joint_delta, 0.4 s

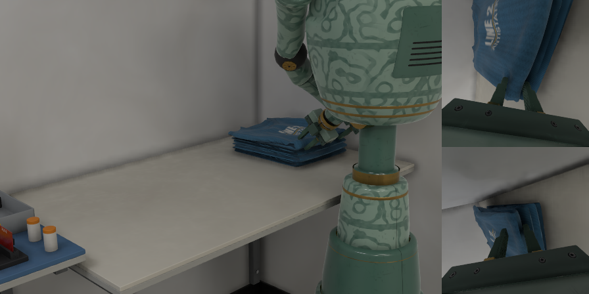R joints 5 19 -27 76 17 -28 107, 472 -207 86, 72 19 -67, -63 -22 -74, 32. L joints 43 -13 -118 48 32 -86 62, 413 -31 84, 72 19 -67, -63 -22 -74, 32. Torso joints 557. Base. Camera -1266 1029 614, 88 -39 -27, -41 -91 -2

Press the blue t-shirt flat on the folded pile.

R463516515560503475509500 L498515518561507437522500
